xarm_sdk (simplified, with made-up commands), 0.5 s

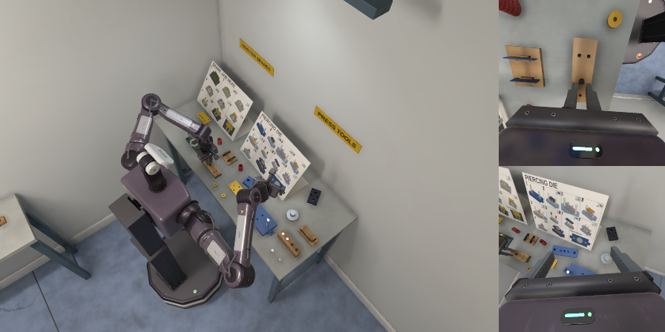R 437 -312 1208, 65 20 -73, 29 -96 0, 110. L 428 137 907, 0 -1 -100, -99 16 -1, 15. Base. Camera -188 -745 2591, 38 35 -85, 69 -72 1
right.set_servo_cartesian([437.3, -312.0, 1207.9, -179.6, -42.9, 16.7])
right.set_gripper_position(850)
left.set_servo_cartesian([428.4, 136.9, 907.5, -179.6, -0.7, -99.2])
left.set_gripper_position(115)
base.move(0.0, 0.0, 0.0)

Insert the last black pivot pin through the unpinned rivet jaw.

right.set_servo_cartesian([437.5, -311.7, 1207.9, -179.8, -42.9, 16.8])
left.set_servo_cartesian([429.4, 136.0, 895.3, -179.6, -0.8, -99.2])
left.set_gripper_position(169)
